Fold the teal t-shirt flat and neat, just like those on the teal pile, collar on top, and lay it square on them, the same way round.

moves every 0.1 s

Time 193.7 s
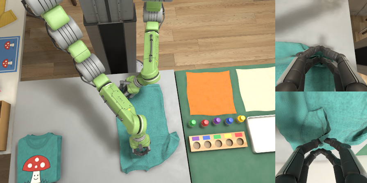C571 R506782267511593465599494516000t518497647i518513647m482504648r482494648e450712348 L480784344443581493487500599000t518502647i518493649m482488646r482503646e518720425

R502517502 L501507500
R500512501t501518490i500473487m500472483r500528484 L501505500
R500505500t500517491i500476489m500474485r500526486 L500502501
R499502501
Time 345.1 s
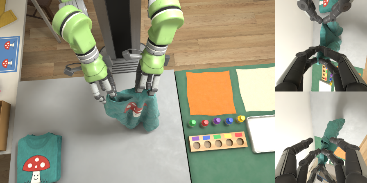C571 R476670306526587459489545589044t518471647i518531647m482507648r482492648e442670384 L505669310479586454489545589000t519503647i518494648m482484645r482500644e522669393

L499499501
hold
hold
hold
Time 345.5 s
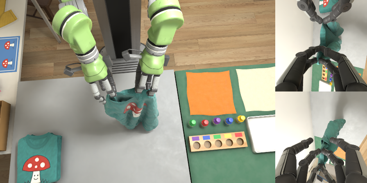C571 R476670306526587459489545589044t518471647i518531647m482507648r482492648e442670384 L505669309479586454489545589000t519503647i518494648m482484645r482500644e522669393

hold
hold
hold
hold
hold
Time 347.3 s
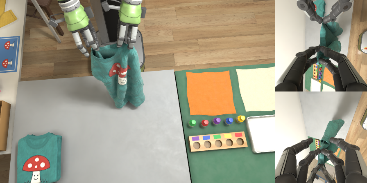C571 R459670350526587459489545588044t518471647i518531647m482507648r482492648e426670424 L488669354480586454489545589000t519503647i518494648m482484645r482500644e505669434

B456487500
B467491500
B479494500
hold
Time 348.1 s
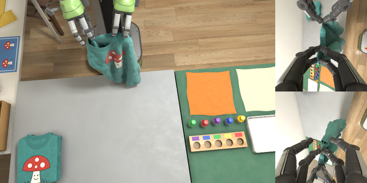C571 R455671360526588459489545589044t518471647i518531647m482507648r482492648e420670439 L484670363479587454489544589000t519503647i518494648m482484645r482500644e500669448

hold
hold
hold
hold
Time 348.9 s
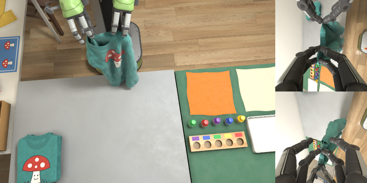C571 R454671361526587459489545589044t518471647i518531647m482507648r482492648e420670439 L483669365479586454489545589000t519503647i518494648m482484645r482500644e500669449

R500505500500500500500 L499505500500500500500
R501514494501500500500 L500514494501500500500
R502524486502500500500 L502524486
R502531480502500500500 L503531481502500500500
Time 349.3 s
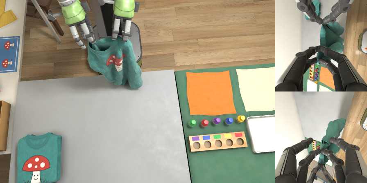C571 R455678357526588461489543590044t518471647i518531647m482507648r482492648e420673437 L483676361479587455489543589000t519503647i518494648m482484645r482500644e500672447

R502534479503500500500 L503535479503500500500
R502533480503500500500 L503534480503500501500
R502533481503500500500 L502533481502500501500
R502532482502500500500 L502532482502500500500
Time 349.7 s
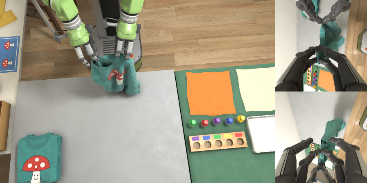C571 R456693348525590466488538592044t518471647i518531647m482507648r482492648e421678432 L485692351479589460489539592000t519503647i518494648m482484645r482500644e501677443

R502532481502500500500 L503532481503500500500
R502531481503500501500 L503531481503499500500
R502526484 L502526484502499500500
R501518488501500500500 L501518488501500500500
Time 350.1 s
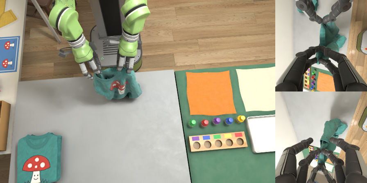C571 R457705340525592469488534593044t518471647i518531647m482507648r482492648e422680427 L486704344479591464488534593000t519503646i518494648m482484645r482500644e501679437

R500509495 L501508495
R500502500 L500501501
hold
hold
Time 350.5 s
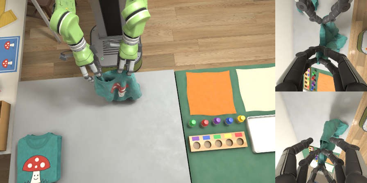C571 R457707339525592470488534593044t518471647i518531647m482507648r482492648e422680426 L486705343479591464488534593000t519503646i518494648m482484645r482500644e501680437

hold
L500500500
hold
hold
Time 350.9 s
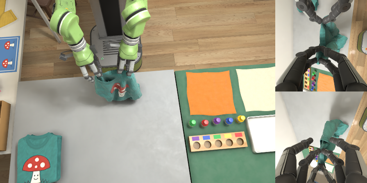C571 R457707339525592469488534593044t518471647i518531647m482507648r482492648e422680426 L486706342479591464488534593000t519503646i518494648m482484645r482500644e501680436

hold
R500499502
hold
hold
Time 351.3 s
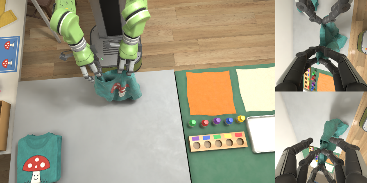C571 R457707339525592469488534593044t518471647i518531647m482507648r482492648e422680426 L486705343479591464488534593000t519503646i518494648m482484645r482500644e501680436

hold
R499500501 L500500501e501502497
R499504501 L500504501e501506497
R499511501e500508498 L500510502e500513497
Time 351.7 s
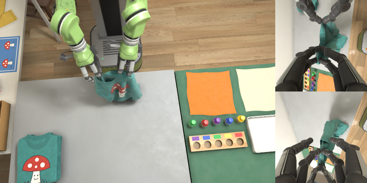C571 R457708339525592469488534593044t518471647i518531647m482507648r482492648e422681426 L486707343479591464488534593000t519503646i518494648m482484645r482500644e501681436

R500517501e500514499 L500517502e500518497
R500523502e500521499 L500524501e500523498
R500528502e500526499 L500528501e500525499
R500527501e500525498 L499526501e500525499
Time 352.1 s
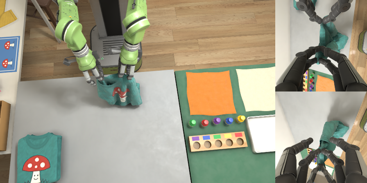C571 R457719339525592470488534593044t518471647i518531647m482507648r482492648e422690427 L486718343479591464488534593000t519503646i518494648m482484645r482500644e501691436

R499524501e500523498 L499524502e500524498
R499522501e500522498 L500522502e500523498
R499522502e500522498 L500522502e501522498
R500521502e501522498 L500521501e501521498
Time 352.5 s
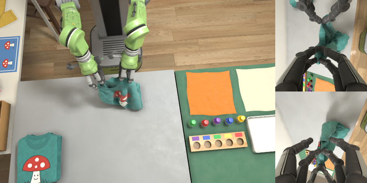C571 R457729339525592469488534593044t518471647i518531647m482507648r482492648e421700427 L486728343479591464488534593000t519503646i518494648m482484645r482500644e501701436

R500521502e501521498 L500521501e500521498
R500521501e501521498 L500521501e500521498
R500519501e501520497 L500519501e500520498
R500514501e501517496 L500515502e500518497
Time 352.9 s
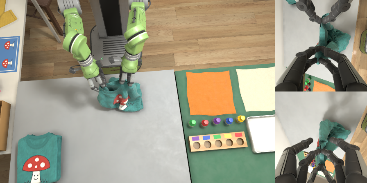C571 R457738339525592469488534593044t518471647i518531647m482507648r482492648e422709427 L486737343479591464488534593000t519503646i518494648m482484645r482500644e501710436

R500507501e501510497 L500507502e500510497
Le500502497
R499499502
hold
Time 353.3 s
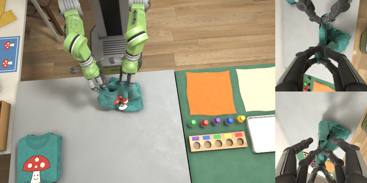C571 R457739339525592469488534593044t518471647i518531647m482507648r482492648e422712426 L486738343479591464488534593000t519503646i518494648m482484645r482500644e501713436

hold
hold
hold
B502500500
B507500500
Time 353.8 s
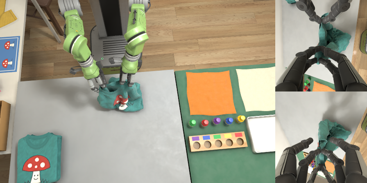C571 R457739338525592469488534593044t518471647i518531647m482507648r482492648e422712426 L486738342479591464488534593000t519503646i518494648m482484645r482500644e501713436

B514500500
B522500500
B529500500
B535500500
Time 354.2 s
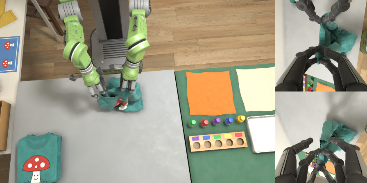C571 R458739328525592469488534593044t518471647i518531647m482507648r482492648e422712417 L487738332479591464488534593000t519503646i518494648m482484645r482500644e502713427

B540500500
B545500500
B548500500
B551500500
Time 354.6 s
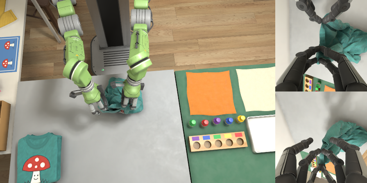C571 R460739309525592469488534593044t518471647i518531647m482507648r482492648e424712399 L489738313479591464488534593000t519503646i518494648m482484645r482500644e504713409

B552500500
B553500500
B552500500
B550500501
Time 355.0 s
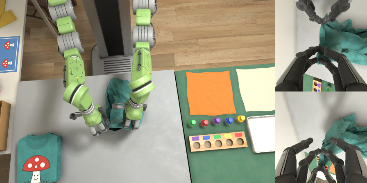C571 R462740286525592469488534593044t518471647i518531647m482507648r482492648e426712377 L491738290479591464488534593000t519503646i518494648m482484645r482500644e506713387

B546500501
B543500500
B538500499
B532500500
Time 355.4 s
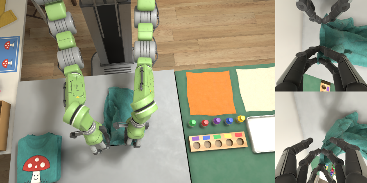C571 R464740269525592470488534593044t518471647i518531647m482507648r482492648e428712359 L493738273479591464488534593000t519503646i518494648m482484645r482500644e508713368

L499499502 B526500500
B520500500
B513500500
hold
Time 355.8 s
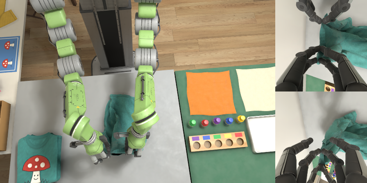C571 R465740261525592470488534593044t518471647i518531647m482507648r482492648e429712350 L493738265479591464488534593000t519503646i518494648m482484645r482500644e509713360

L500498503
hold
hold
hold
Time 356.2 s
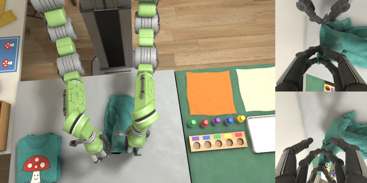C571 R465739263525592469488535593044t518471647i518531647m482507648r482492648e429712350 L493738267479591464488535593000t519503646i518494648m482484645r482500644e509713359

hold
hold
hold
hold
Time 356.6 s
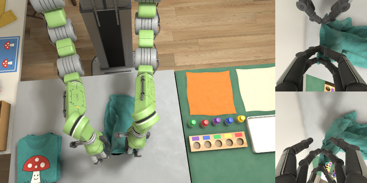C571 R465740262525592469488534593044t518471647i518531647m482507648r482492648e429712350 L494738266479591464488534593000t519503646i518494648m482484645r482500644e509713359

hold
hold
hold
R500507498 L500507498
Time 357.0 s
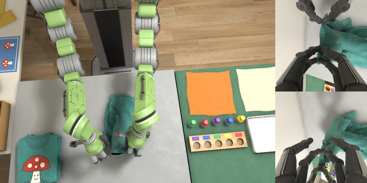C571 R465739262525592469488534593044t518471647i518531647m482507648r482492648e429712350 L493738266479591464488534593000t519503646i518494648m482484645r482500644e509713359

R501515495499500501500 L501515495499500501500
R501525492498501501500 L502525491498501501500
R502530489498501501500 L502530489498501501500
R502534488498501501500 L502533488498501502500
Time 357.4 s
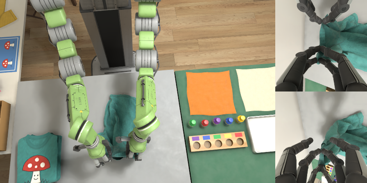C571 R466751257523592468488536593044t518471647i518531647m482507648r482492648e430715349 L494749261477590463489536593000t519503646i518494648m482484645r482500644e509716359

R502533488497501501500 L502534487497500502500
R501533488496501501500 L502534487496500501500
R501534487495501502500 L502533488495500501500
R502533487495501502500 L502533488495501501500
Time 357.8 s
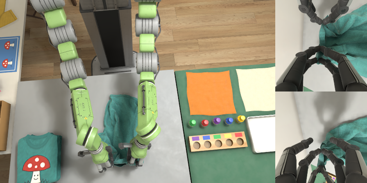C571 R466766251520591463488540591044t518471647i518531647m482507648r482492648e430719348 L495764255475587459488540591000t519503646i518494648m482484645r482500644e510721358

R502533487495501501500 L502533487495501501500
R502533486495501501500 L502533487495500500500
R502533487495501501500 L502532487495500500500
R502526490496501501500 L501525489496500501500
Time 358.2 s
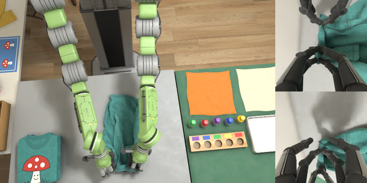C571 R467780245518589458489545589044t518471647i518531647m482507648r482492648e432720346 L496778249474585454489545589000t519503646i518494648m482484645r482500644e511723356

R501518493497500501500 L501518493497500501500
R500508497497500500500 L500509497498500500500
hold
R499499502
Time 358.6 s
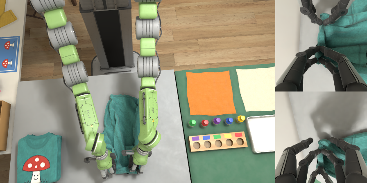C571 R467784243518588455489547587044t518471647i518531647m482507648r482492648e432721345 L496782247473584452489547588000t519503646i518494648m482484645r482500644e511723355

R499499501500500500500
R500499501
R500499501
hold
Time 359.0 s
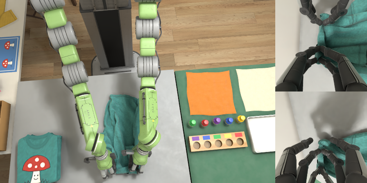C571 R468784243518588455489547588044t518471647i518531647m482507648r482492648e432720345 L496782247473584452489547588000t519503646i518494648m482484645r482500644e511723355

hold
hold
R499498502
hold
R499499502
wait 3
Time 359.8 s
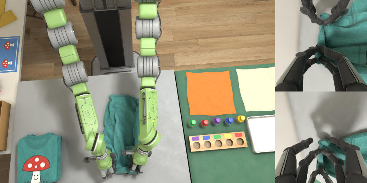C571 R467784243518588455489547588044t518471647i518531647m482507648r482492648e432721345 L496782247473584452489547588000t519503646i518494648m482484645r482500644e511723355

R500499500t500508499i500490500m500492491r500511490 Lt500473481i500542468m500538478r500467474
Rm500520498r500481497 L500499501t500490492i500522485m500523490r500486490
R500499500t500506500m500522498r500479497 L500499500499500500500t500510499i500495497m500503500r500511500
R500499500m500522500r500478500 Lt500517500i500484499m500495501r500521502
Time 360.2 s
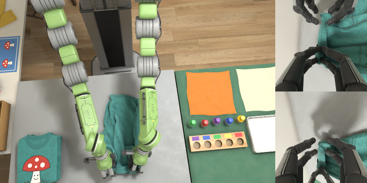C571 R467784243518588455489547588027t518479647i518522647m482523645r482478645e432720345 L496782247473583451489547587000t519509645i518493645m482486645r482506644e511723355

Rm500505501r500495501 L500499500m500492502r500521502
Rm500496502r500503502
Rr500506502 Lm500497501r500505501
hold
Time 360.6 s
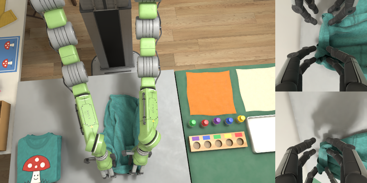C571 R468784243518588455489547588026t518479647i518521647m482523647r482477647e433720344 L496782247473583451489547587026t519521646i518479647m482479647r482523647e511723355

Rm500498500 Lr500498500
R500499501
Lr500499500
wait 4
R498490501501502499500 L503492502501498500500
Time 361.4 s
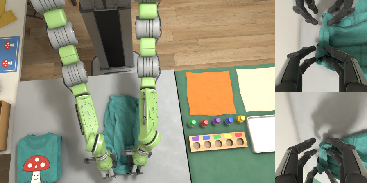C571 R468783243518588455489547588026t518479647i518521647m482522647r482479647e433720344 L496782247473583452488547587026t519521646i518479647m482478647r482521647e511723355

R496481501501504498500 L506484502502496500500
R493473501502506497500 L508477502503493501500
R490470502503508497500 L508474504504491501500
R488469503504510497500 L508472505505489501500
